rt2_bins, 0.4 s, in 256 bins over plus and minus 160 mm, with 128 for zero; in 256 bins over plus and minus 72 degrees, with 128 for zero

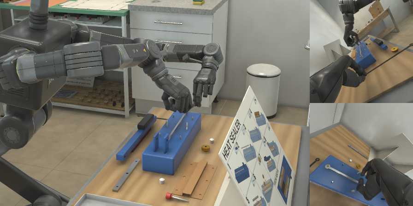R 557 -102 121, -1 0 -100, 97 -23 -1, 0, tips 18 36 105, 18 58 107, 6 43 72, -9 40 64, -21 39 58. L 603 120 70, -6 -37 -93, 15 91 -38, 0, tips 14 -41 124, 24 -48 125, 6 -52 124, -10 -42 60, -22 -41 54. Base. Camera 736 -1505 753, -16 91 -39, 98 17 -1

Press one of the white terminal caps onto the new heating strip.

0 128 128 140 128 128 128 249 128 128 128 128 128 128 128 128 128 128 128 129 128 128 128 128 128 128 128 128 128 255 128 128 128 128 128 128 128 128 128 128 128 128 128 128 128 128 128 128
